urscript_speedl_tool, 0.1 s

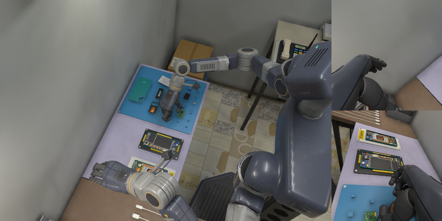R 81 1164 726, 20 96 -18, -68 0 -74, 29, tips 16 16 107, 16 77 108, 6 44 74, -10 40 66, -21 39 59. L -119 871 319, -23 97 12, 85 26 -46, 96, tips 15 12 123, 21 -106 124, 4 -106 125, -12 -107 122, -28 -104 102. Base. Camera 2029, 3 84 55, 100 -4 0

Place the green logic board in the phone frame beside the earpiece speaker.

speedl(in_tool([0.037, -0.151, 0.017, 0.32, 0.02, -1.05]), a=5) # right
rq_move(179) # right
set_thumb([0.000, 0.000, 0.000]) # right
set_index([0.000, 0.000, 0.000]) # right
set_middle([0.000, 0.000, 0.000]) # right
set_ring([0.000, 0.000, 0.000]) # right
set_little([0.000, 0.000, 0.000]) # right
speedl(in_tool([0.000, 0.000, 0.000, 0.00, 0.00, 0.00]), a=5) # left
rq_move(0) # left
set_thumb([0.000, 0.000, 0.000]) # left
set_index([0.000, 0.000, 0.000]) # left
set_middle([0.000, 0.000, 0.000]) # left
set_ring([0.000, 0.000, 0.000]) # left
set_little([0.000, 0.000, 0.000]) # left
set_base([0.000, 0.000, 0.00])
